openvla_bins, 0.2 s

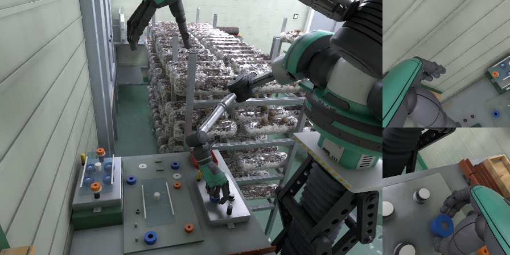R 88 247 933, -7 88 47, 70 38 -61, 41, tips 15 18 124, 24 74 125, 6 75 125, -10 40 66, -21 40 58. L -65 -184 559, -6 87 48, 97 -5 22, 96, tips 15 12 123, 21 -106 124, 4 -106 125, -13 -107 122, -28 -104 102. Base. Camera 720, 6 -87 -48

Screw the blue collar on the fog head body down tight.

128 128 128 132 54 87 110 128 128 128 128 128 128 128 128 128 128 128 128 128 128 129 128 128 128 128 128 128 255 128 128 128 128 128 128 128 128 128 128 128 128 128 128 128 128 128 128
